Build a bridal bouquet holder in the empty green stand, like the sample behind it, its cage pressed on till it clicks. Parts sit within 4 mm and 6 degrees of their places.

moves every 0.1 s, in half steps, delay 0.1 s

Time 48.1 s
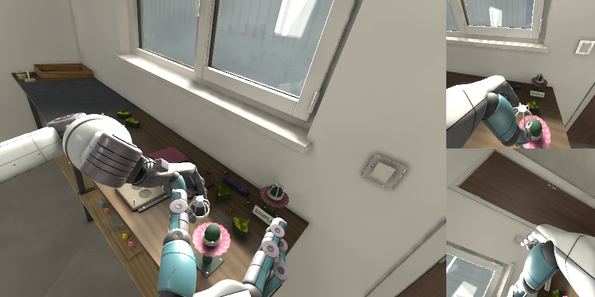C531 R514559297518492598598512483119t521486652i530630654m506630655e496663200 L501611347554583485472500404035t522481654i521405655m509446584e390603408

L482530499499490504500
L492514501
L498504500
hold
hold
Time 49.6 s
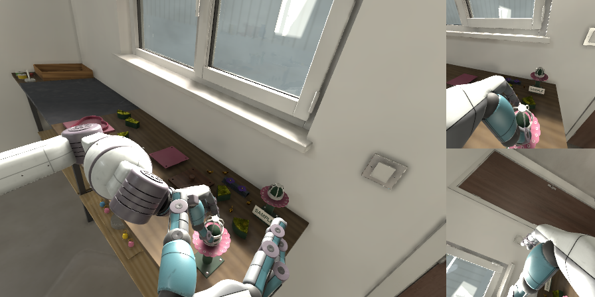C531 R514559297518492598598512483119t521486652i530630654m506630655e496663200 L515624343554584489480500402035t522481653i521404655m509446584e403608401

hold
hold
hold
L498508500
L498514500500502502500
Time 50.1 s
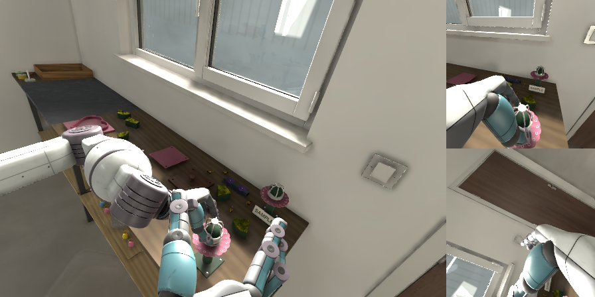C531 R514559297518492598598512483119t521486652i530630654m506630655e496663200 L515626343554584490480500402035t522481653i521404655m509446584e403610401

L500516500e495500503
L500512500
L500510500
L500510500
hold
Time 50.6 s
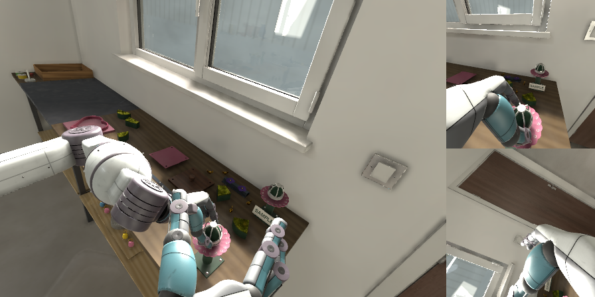C531 R514559297518492598598512483119t521486652i530630654m506630655e496663200 L514630343553584489480500402035t522481653i521404655m509446584e402611402

L500502500
hold
hold
Lt500498500i500503500
Lt499500500i500501500
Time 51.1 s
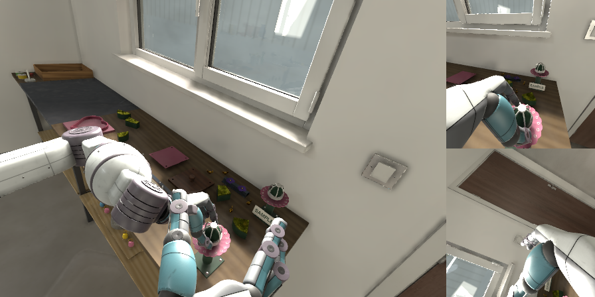C531 R514559297518492598598512483119t521486652i530630654m506630655e496663200 L514630343553584489480500402035t522481653i521404655m509446584e402611402

Lt500501500i500499500
hold
Lt500501500i500499500
Lt500501500i500498500
Lt500505500i500495500m500500501
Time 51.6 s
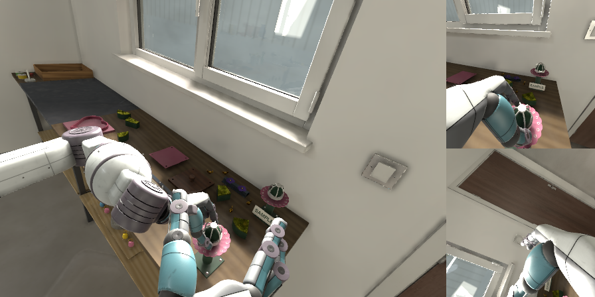C531 R514559297518492598598512483119t521486652i530630654m506630655e496663200 L514630343553584489480500402038t522482653i521403655m509446584e402611402

Lm500500504
Lt499502500m500500507
Lm500500506
Lm500500504
Lm500500502
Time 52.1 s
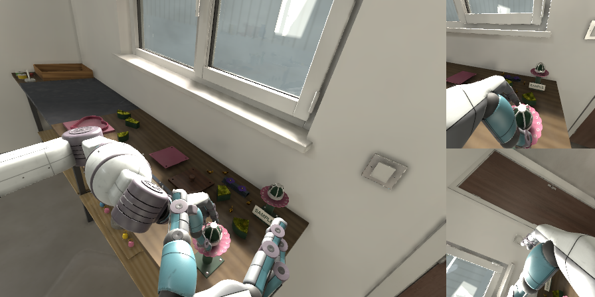C531 R514559297518492598598512483119t521486652i530630654m506630655e496663200 L514630343553584489480500402044t521486653i521398655m509446591e402611402

Lm500500502
hold
hold
L500480500
L500458500
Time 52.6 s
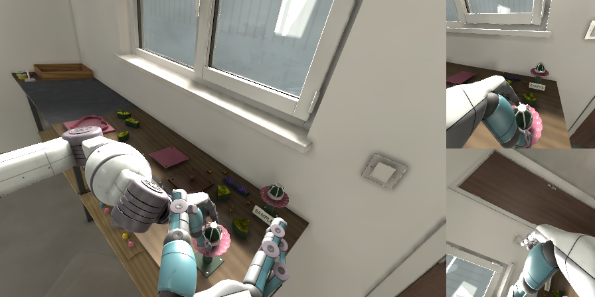C531 R514559297518492598598512483119t521486652i530630654m506630655e496663200 L514630343553584489480500402043t521486653i521398655m509446593e402611402

L499438496e509466493
L498434489e512462492
L495448471e519460487
L492474454e519450485
L492494454e517460487
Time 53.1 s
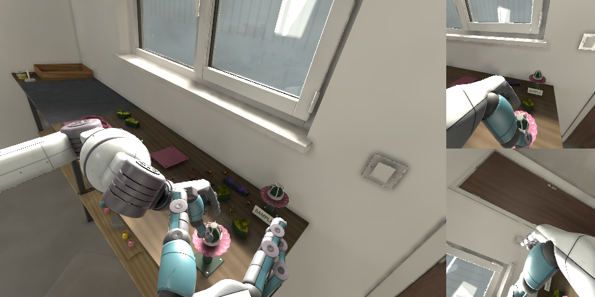C531 R514559297518492598598512483119t521486652i530630654m506630655e496663200 L513616339553584489479500402043t521486653i521398655m509446593e404603400

L494504466e510466490
L495514483e503476494
L499516494e496484501
L502522498e495496503
L504520501
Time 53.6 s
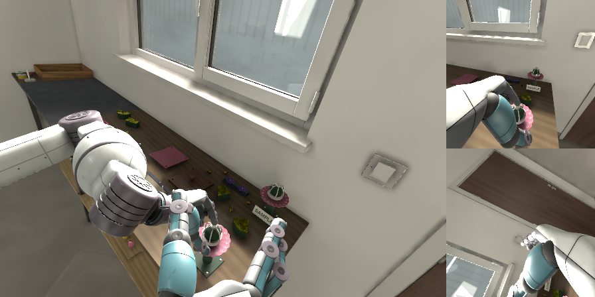C531 R514559297518492598598512483119t521486652i530630654m506630655e496663200 L512618333553584489480500402043t521486653i521398655m509446593e406595398

L504524499
L506532499
L508538501i499501500
L510540502
L510540500i497502500
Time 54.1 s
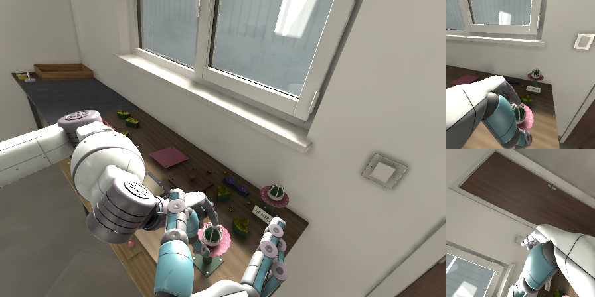C531 R513559296518492598598512483119t521486652i530630654m506630655e496663200 L512619332555583492480504402044t521486653i524397655m509446593e407595398

hold
L512538502i496502500
Li495503500
L510536502
L508522501
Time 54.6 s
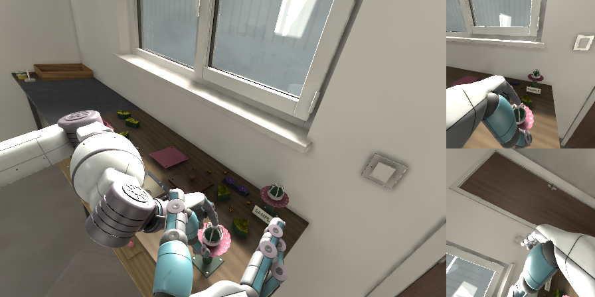C531 R513558296518492598598512483119t521486652i530630654m506630655e496663200 L512619332556583494480505402044t521486653i523398654m509446593e407595398

L506504503i495503500
L503488505e491494507
L500476510e489488506
L501476531i498501500e477494514
L506490550i500499500e470504519
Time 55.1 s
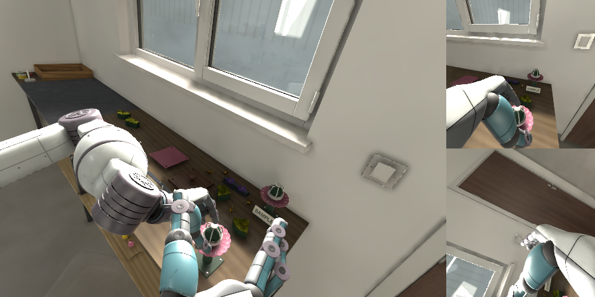C531 R514559297518492598598512483119t521486652i530630654m506630655e496663200 L513616334553584490479501402042t521486653i521400655m509446593e406594398

L508522548e472518520
L508550536i501499500e479530517
L505564519e488532510
L503562505e492532509
L500548500e497524504
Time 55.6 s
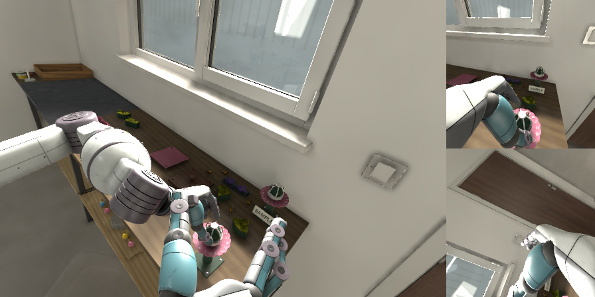C531 R514559297518492598598512483119t521486652i530630654m506630655e496663200 L514625343553584489480500402043t521486653i521399655m509446593e400598402

L498532500
L498516500
hold
hold
hold
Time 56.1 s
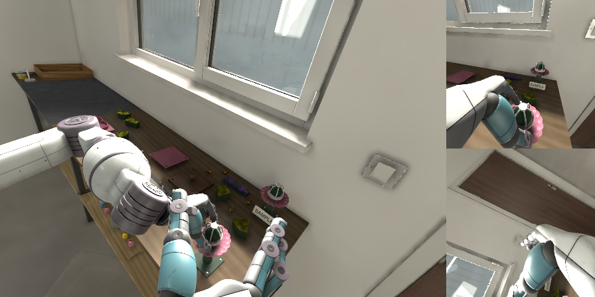C531 R514559297518492598598512483119t521486652i530630654m506630655e496663200 L514631343553584489480500402043t521486653i522399655m509446593e400602403

Lt500496500i500503500
Lt500495500i500505500
Lt500495500
Lt500496500i500505500
Lt500496500i500506500
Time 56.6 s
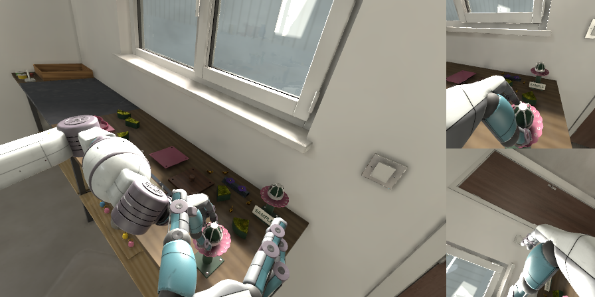C531 R514559297518492598598512483119t521486652i530630654m506630655e496663200 L514631343553584489480500402036t521481653i521403655m509446593e400602403

Lt500499500i500503500
Lt501496499i501505499m500500497
Lt501494499i501507499m500501496
L500498500m500500496
L500494500t500492499i500508499m500500496
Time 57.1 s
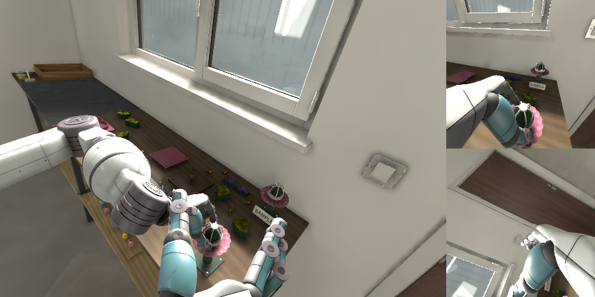C531 R514559297518492598598512483119t521486652i530630654m506630655e496663200 L514631343553584489480500402034t522481653i522405655m509446590e400602403

L500488500m500500496
L500484498m500500496
L500484498
L500492500i501508499m500500496
hold
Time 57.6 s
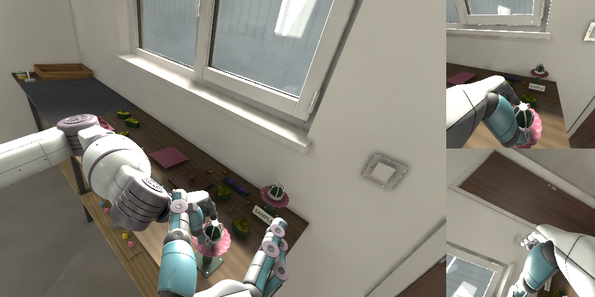C531 R514559297518492598598512483119t521486652i530630654m506630655e496663200 L514628343553584489480500402034t521480653i521405655m509446584e400601403

Lm500500496
hold
L500504500m500499498
L500510500
L498514500
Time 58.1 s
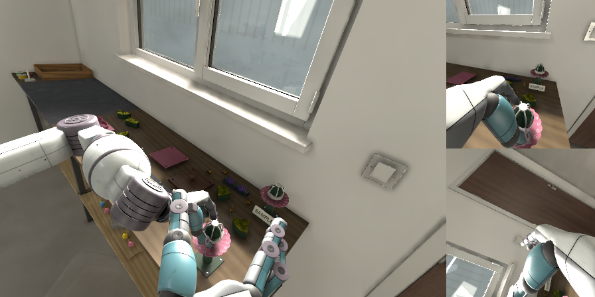C531 R514559297518492598598512483119t521486652i530630654m506630655e496663200 L514629343553584489480500402034t521480653i521406655m509445579e400601403

L498514500
L500510502
hold
L500500500
hold
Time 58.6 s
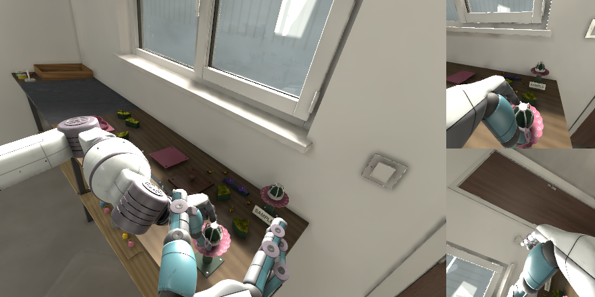C531 R514559297518492598598512483119t521486652i530630654m506630655e496663200 L514631343553584489479500402035t521480653i521406655m509445579e400603403

hold
hold
Lt500496500i500504500
Lt500499500i500501500
L500500500500502500500t500501500i500499500
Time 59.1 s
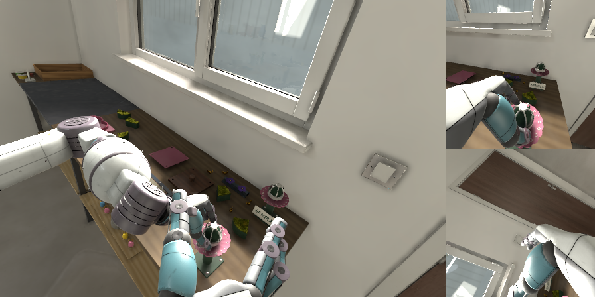C531 R514559297518492598598512483119t521486652i530630654m506630655e496663200 L514631343553584489480500402035t521481653i521405655m509445579e400603403

L500500500
Lt500501500i500499500
Lt500501500i500499500
Lt500505500i500495500m500500501
Lt500506500i500493500m500501507
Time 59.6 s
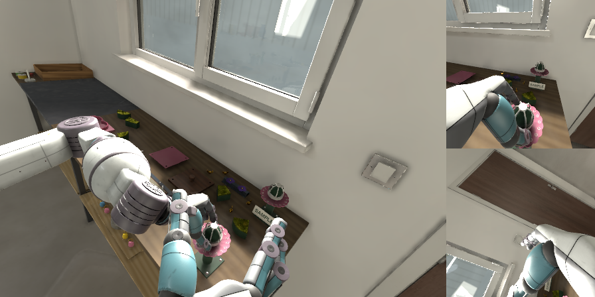C531 R514559297518492598598512483119t521486652i530630654m506630655e496663200 L514631343553584488479500402038t521483653i521403655m509445579e400603403

Lt500504500m500502509
Lm500501509
Lm500499507
hold
L494490501e496488501
